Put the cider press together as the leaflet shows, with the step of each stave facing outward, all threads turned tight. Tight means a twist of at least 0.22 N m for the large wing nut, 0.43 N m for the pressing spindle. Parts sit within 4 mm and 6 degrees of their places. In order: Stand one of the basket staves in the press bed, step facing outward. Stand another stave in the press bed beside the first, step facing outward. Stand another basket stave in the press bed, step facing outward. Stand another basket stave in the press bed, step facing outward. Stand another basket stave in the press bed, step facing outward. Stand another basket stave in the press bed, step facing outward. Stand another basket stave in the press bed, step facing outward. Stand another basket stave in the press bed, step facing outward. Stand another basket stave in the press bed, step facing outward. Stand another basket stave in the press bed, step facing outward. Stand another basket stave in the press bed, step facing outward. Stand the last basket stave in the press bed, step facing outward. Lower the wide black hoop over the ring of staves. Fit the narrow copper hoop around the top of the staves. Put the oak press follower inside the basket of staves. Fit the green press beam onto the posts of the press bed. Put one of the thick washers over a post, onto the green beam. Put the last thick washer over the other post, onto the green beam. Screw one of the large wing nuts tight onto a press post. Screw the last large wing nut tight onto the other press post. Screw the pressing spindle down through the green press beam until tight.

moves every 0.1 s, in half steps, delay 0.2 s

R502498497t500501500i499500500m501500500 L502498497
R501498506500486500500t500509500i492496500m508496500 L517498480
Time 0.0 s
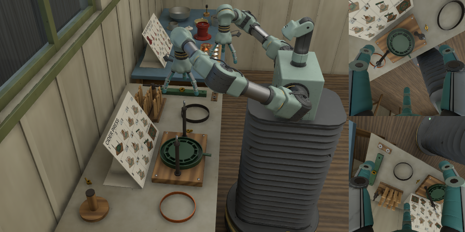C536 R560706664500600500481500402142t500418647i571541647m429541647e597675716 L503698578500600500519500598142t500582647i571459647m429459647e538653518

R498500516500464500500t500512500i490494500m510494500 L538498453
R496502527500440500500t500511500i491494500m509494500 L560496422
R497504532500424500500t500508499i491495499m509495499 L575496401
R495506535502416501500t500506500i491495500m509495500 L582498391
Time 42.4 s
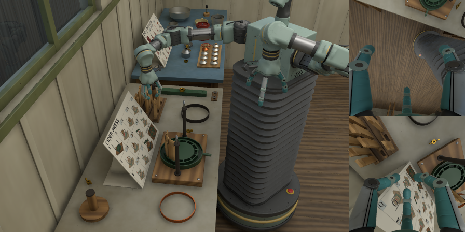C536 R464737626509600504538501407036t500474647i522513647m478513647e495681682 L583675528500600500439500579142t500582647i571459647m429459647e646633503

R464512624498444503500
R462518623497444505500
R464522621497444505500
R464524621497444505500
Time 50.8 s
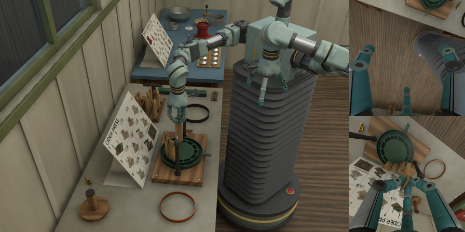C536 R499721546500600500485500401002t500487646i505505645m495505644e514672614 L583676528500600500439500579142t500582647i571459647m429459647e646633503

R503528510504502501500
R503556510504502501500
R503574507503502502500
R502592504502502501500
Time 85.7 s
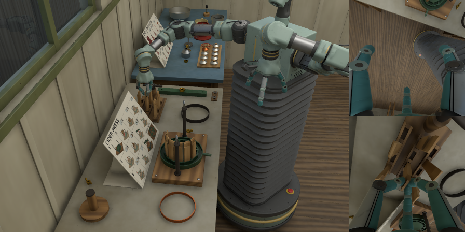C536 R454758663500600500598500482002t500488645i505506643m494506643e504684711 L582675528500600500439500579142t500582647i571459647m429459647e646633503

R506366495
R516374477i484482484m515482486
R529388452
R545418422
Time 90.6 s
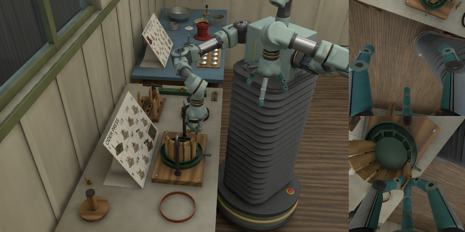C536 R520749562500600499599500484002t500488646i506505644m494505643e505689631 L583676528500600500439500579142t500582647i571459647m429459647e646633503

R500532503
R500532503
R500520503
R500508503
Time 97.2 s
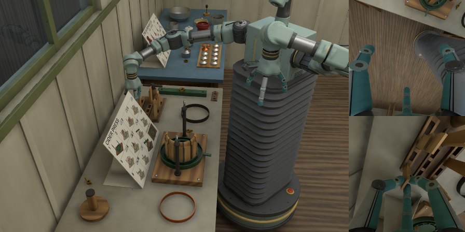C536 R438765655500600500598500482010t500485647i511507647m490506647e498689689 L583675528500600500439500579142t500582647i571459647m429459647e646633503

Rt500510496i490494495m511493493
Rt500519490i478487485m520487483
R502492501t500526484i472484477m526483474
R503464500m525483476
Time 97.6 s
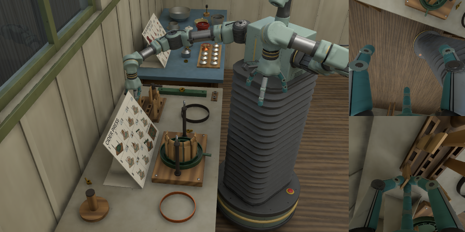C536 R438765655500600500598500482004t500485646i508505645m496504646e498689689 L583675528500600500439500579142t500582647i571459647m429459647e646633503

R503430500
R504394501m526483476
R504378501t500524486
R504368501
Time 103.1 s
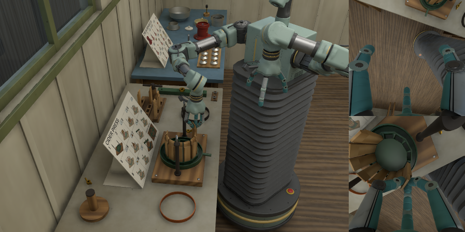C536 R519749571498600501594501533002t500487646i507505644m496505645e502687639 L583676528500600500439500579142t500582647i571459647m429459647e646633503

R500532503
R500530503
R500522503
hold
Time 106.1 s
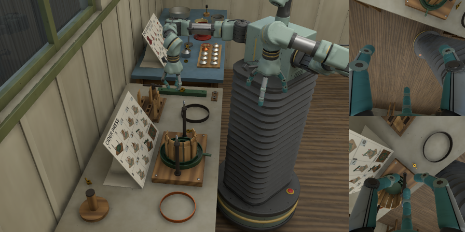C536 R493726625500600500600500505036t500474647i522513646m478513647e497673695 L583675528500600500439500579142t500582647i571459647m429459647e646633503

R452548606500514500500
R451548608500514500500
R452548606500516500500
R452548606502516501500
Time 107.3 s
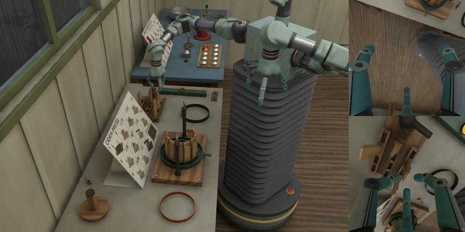C536 R471757672500600500598500482036t500474647i522513646m478513647e513681726 L582675528500600500439500579142t500582647i571459647m429459647e646633503

hold
hold
R503496500
R503496495
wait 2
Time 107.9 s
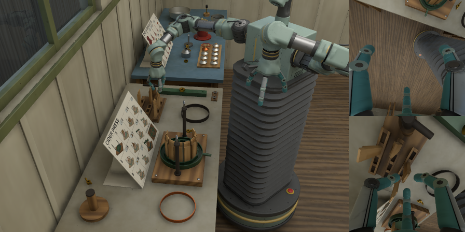C536 R471758672500600500598500482036t500474647i522513646m478513647e513682726 L583675528500600500439500579142t500582647i571459647m429459647e646633503

hold
hold
R504510501t500506500i496498500m504497500
R504524501
R504536501t500506500i496497500m505497500
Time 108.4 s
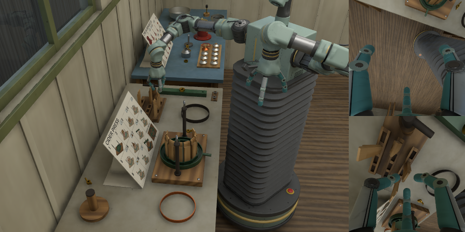C536 R471758671500600500598500482036t500474647i522513646m478513647e513682726 L583675528500600500439500579142t500582647i571459647m429459647e646633503

R503536500t500506500i496497500m505498500
R503524500t500506500i496497500m505498500
R503510500t500506500i496498500m505497500
R503500500500500500500t500506500i496498500m505497500
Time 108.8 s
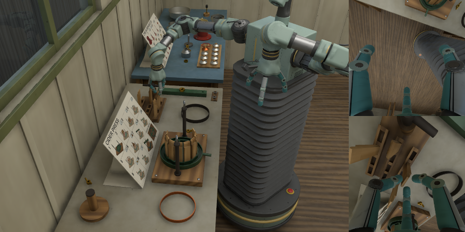C536 R471763671500600500598500482023t500481647i518510646m483510647e512684725 L583675528500600500439500579142t500582647i571459647m429459647e646633503

R503496500t500506500i496498500m505497500
Rt500501499i496497500m501499499
Ri495497500
Ri495496499
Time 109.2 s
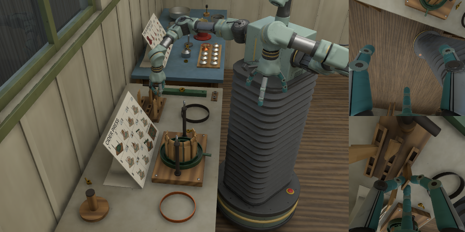C536 R471765671500600500598500482013t500488648i514509647m488508648e512684725 L583675528500600500439500579142t500582647i571459647m429459647e646633503

Rt500501499i494496499
Rt500507497i494495496m507495497
Rt500517491i483489488m518489488
Rt500525485i475484479m527484480
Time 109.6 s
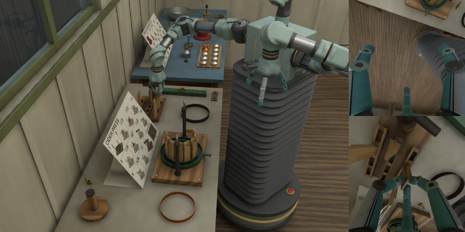C536 R471765671500600500598500482011t500486647i510506647m488508646e512684725 L582675528500600500439500579142t500582647i571459647m429459647e646633503

Rt500526483i476483478m524484480
Rm521484482
R503492500i477482479
R503464500t500525484m520483482
R503430500t500524485i478482480
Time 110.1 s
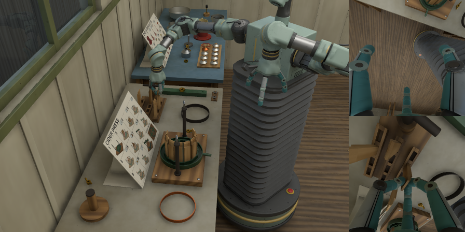C536 R471765671500600500598500482002t500488646i505506645m494506644e512684725 L582675528500600500439500579142t500582647i571459647m429459647e646633503

R503396500
R504378501i479481480m523484480
R503370500
R503368495i475483478
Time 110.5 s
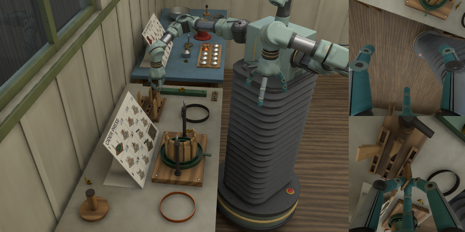C536 R471756671500600500598500482002t500488646i505506645m494506644e513681726 L582675528500600500439500579142t500582647i571459647m429459647e646633503

R508376479501494498500
R514386456501486498500
R524416424500476500500
R531444397500470500500e455482432 Le497502500
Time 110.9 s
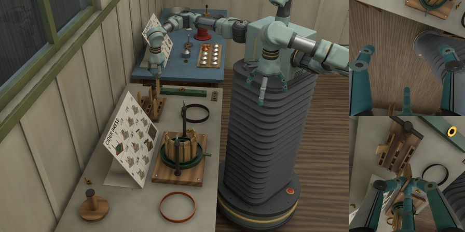C536 R471733671500600500598500483002t500488646i505506645m495506644e513676727 L583675528500600500439500579142t500582647i571459647m429459647e646633503

R535472380502464501500
R536484376502462501500
R537490374500462500500
R538492377498464499500
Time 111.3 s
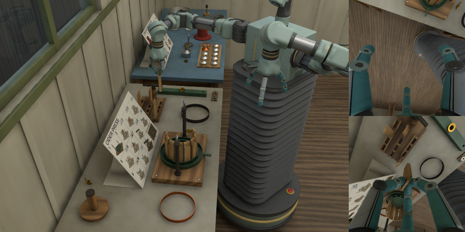C536 R476722655500600500600500499002t500488646i505506645m495506644e507672717 L583676528500600500439500579142t500582647i571459647m429459647e646633503

R538492377498464499500
R538492377500464500500
R539492376500462500500
R539492376500462500500
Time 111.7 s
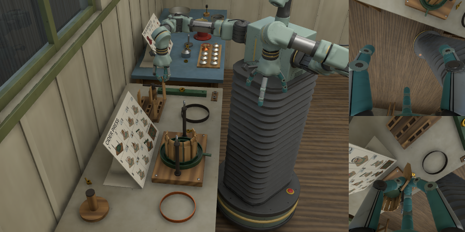C536 R481721633500600500598500522002t500488646i505506645m495506644e499672700 L583676528500600500439500579142t500582647i571459647m429459647e646633503

R540492377500462500500
R544492379499462502500
R555494384497462500500
R566496390497460500500
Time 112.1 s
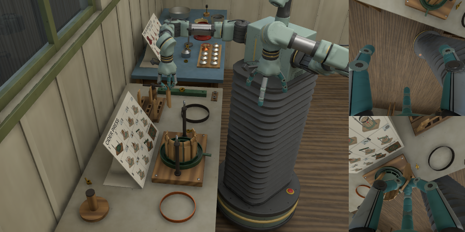C536 R488720611500600501590499544002t500488646i505506645m495506644e495670680 L583676528500600500439500579142t500582647i571459647m429459647e646633503

R580500400498460499500
R589502411500462500500
R591502427500466500500
R581502444499470502500
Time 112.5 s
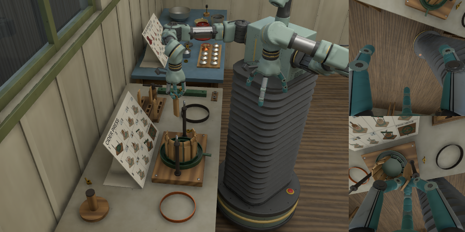C536 R498720590500600500577500564002t500488646i505506645m495506644e495669660 L583676528500600500439500579142t500582647i571459647m429459647e646633503

R555502468497480500500
R526500487
hold
hold
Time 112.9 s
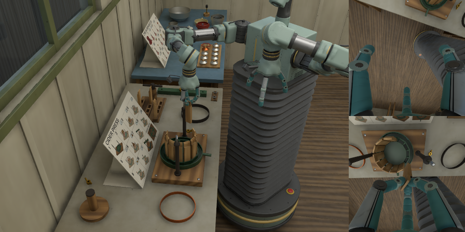C536 R512720579499600500563500577002t500488646i505506645m495506644e498669647 L583676528500600500439500579142t500582647i571459647m429459647e646633503

hold
hold
hold
R501498506
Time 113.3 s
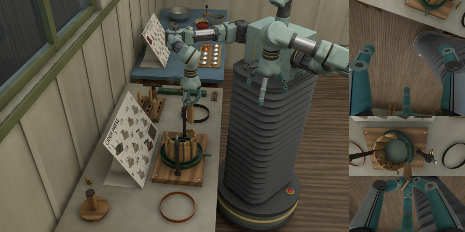C536 R513721579500600500563500578002t500488646i505506645m495506644e498669647 L583676528500600500439500579142t500582647i571459647m429459647e646633503

hold
hold
hold
R500498503
hold
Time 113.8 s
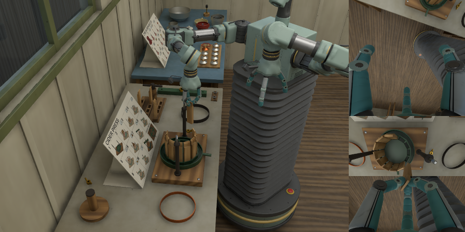C536 R513721579500600500563500578002t500488646i505506645m495506644e498669647 L583676528500600500439500579142t500582647i571459647m429459647e646633503

hold
R502512501
R502528501500500503500
R502554501
R502574501
R500590503499500502500
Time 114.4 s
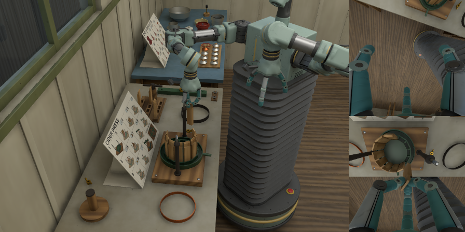C536 R513724579499600500563501578002t500488646i505506645m495506644e498670647 L583676528500600500439500579142t500582647i571459647m429459647e646633503

R500596503
R500590503
R500576503e507560500
R500558503
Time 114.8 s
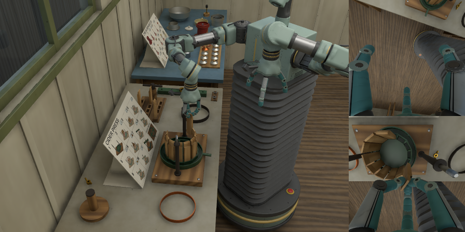C536 R513740579498600500563501578002t500488646i505506645m495506644e498680647 L583676528500600500439500579142t500582647i571459647m429459647e646633503

R500544503
R500536503
R502534504
R502532501
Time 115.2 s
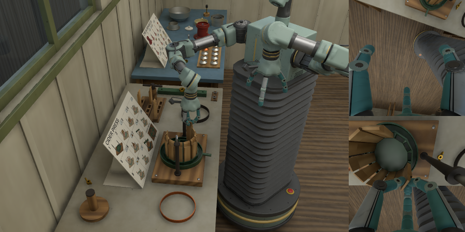C536 R513751579498600500563501578002t500488646i505506645m495506644e499688648 L583676528500600500439500579142t500582647i571459647m429459647e646633503

R502530501
R500520503
R500508503
hold
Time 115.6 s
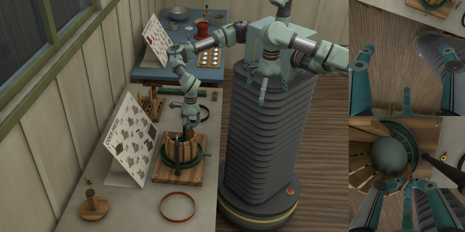C536 R513757579498600500563501578002t500488646i505506645m495506644e500692648 L583676528500600500439500579142t500582647i571459647m429459647e646633503

hold
R500500503t500513493i487491490m512491491
Rt500499500i499500500m501500500
Rt500499500i501501500m499501500
R500494503t500498500i502501500m498501500
R500470503t500497500i503501500m497501500
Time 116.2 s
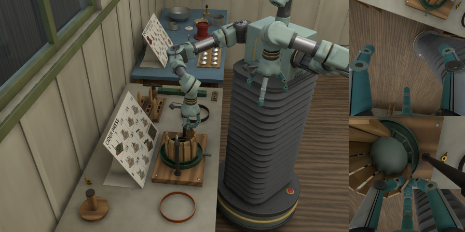C536 R513757579498600500563502578005t500487646i506507645m494507644e500693648 L583676528500600500439500579142t500582647i571459647m429459647e646633503

R502438501t500492500i509504500m492503501
R502406501t500488500i513506501m488505502
R503388502t500492500i512505501m489505502
R502376504t500496500m492503501
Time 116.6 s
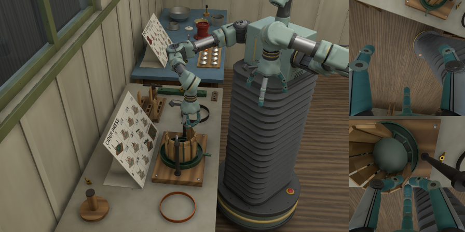C536 R513751579498600500563502578017t500480646i512509645m488509645e499691648 L583676528500600500439500579142t500582647i571459647m429459647e646633503

R499372509500496500500
R482382529501484498500i502500500
R462402554501470498500
R442438582504456498500m499500500
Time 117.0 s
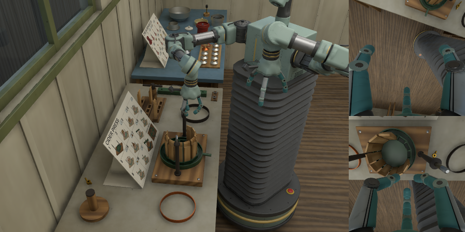C536 R512730579498600499562502579034t500474646i521513646m479513646e498677648 L583676528500600500439500579142t500582647i571459647m429459647e646633503

R431470598504444498500
R425492606504440498500
R424502608504438498500e495494601
R424510608506438499500e500496598
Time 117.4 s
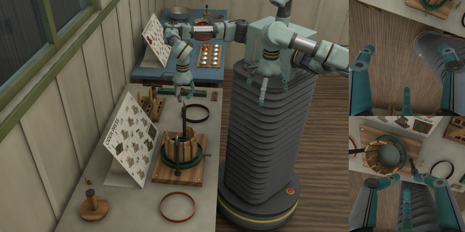C536 R502720593499600501538500592035t500474646i522513646m478513646e495666660 L583676528500600500439500579142t500582647i571459647m429459647e646633503

R425516606506436499500
R426524605504436501500
R427530603504436501500
R427534603504436501500
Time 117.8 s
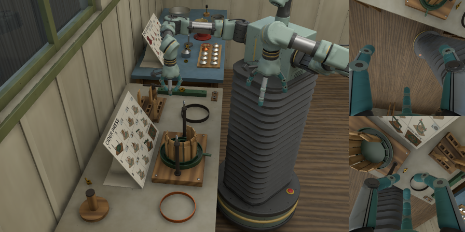C536 R489722612499600503501497600035t500474646i522513646m478513646e495664678 L583676528500600500439500579142t500582647i571459647m429459647e646633503

R427536603504438501500
R427538603505438503500
R429538601505438503500
R429538601505436503500
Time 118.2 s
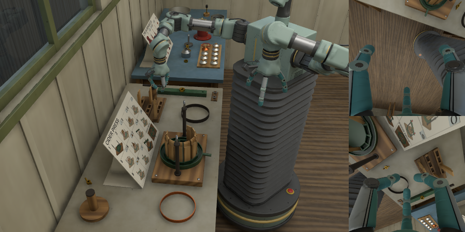C536 R476729630498600505464495593035t500474646i522513646m478513646e497665693 L583675528500600500439500579142t500582647i571459647m429459647e646633503

R429538601503436502500
R430538603502436504500
R430538603502438504500
R430536603504438505500
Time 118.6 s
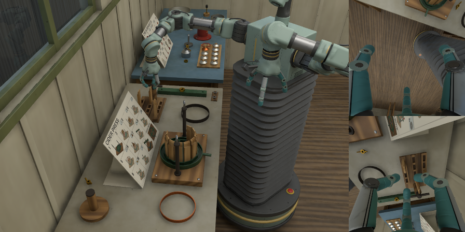C536 R462736648494600505431492572035t500474646i522513646m478513646e501667704 L583675528500600500439500579142t500582647i571459647m429459647e646633503

R430538600504438505500
R432544596502440504500
R438554591502444504500
R454568568502458504500
